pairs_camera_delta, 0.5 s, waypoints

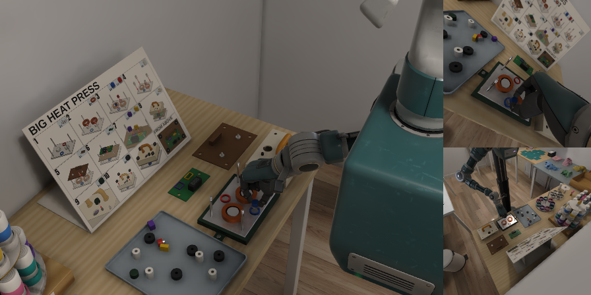R 82 129 1308, 0 74 67, -87 -33 37, 5, tips 15 32 124, 16 60 125, 7 45 63, -10 43 56, -22 42 51. Base. Camera 1024, -1 -75 -66

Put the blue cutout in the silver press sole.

position x=-1 y=+13 z=+13 rotation rx=+0.1 ry=+0.0 rz=+0.1 grip=-5 thumb thumb_x=+1 thumb_y=+13 thumb_z=-4 index index_x=+2 index_y=-12 index_z=-4 middle middle_x=+0 middle_y=+0 middle_z=+0 ring ring_x=+0 ring_y=+0 ring_z=+0 little little_x=+0 little_y=+0 little_z=+0 | base forward=+0 left=+0 turn_left=+0.0
